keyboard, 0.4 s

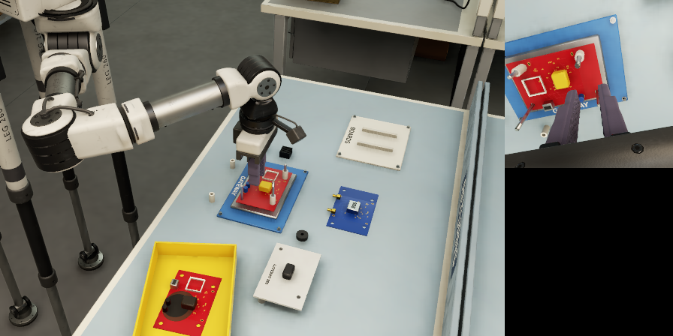R 14 745 886, 0 100 0, -34 0 -94, 22. Base. Camera 837, 0 63 77, 100 -1 0

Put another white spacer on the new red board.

> a76 f34 w16
